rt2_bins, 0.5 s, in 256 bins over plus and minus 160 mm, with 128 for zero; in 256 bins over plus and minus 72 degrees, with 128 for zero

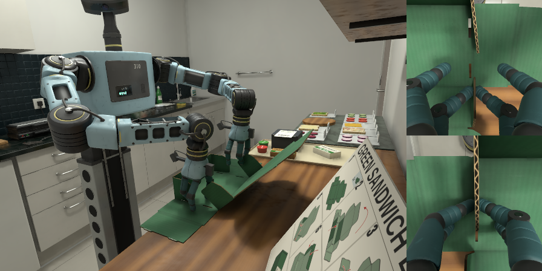R 469 -127 882, -13 0 -99, -1 100 0, 0, tips 18 -4 129, 19 9 130, -19 38 132, -19 -38 131. L 501 113 927, -11 1 -99, 1 100 0, 61, tips 18 39 131, 19 -39 131, -19 -7 130, -19 7 130. Base. Camera 860 -671 1247, -52 81 -25, 85 53 -6

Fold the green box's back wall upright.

0 127 128 130 128 113 128 255 128 128 128 128 129 129 128 128 128 128 128 128 108 126 100 128 115 128 117 128 128 128 128 128 128 128 128 128 128 128 128 128 128 128
